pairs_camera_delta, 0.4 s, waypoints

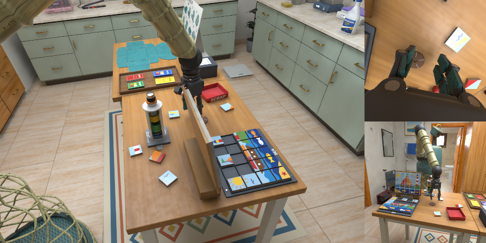R 43 -53 998, 6 77 64, -44 -55 71, 55. Base. Camera 653, -6 -77 -63

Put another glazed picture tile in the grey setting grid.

position x=-79 y=-7 z=+35 rotation rx=+1.0 ry=+12.9 rz=+11.0 | base forward=+0 left=+0 turn_left=+0.0
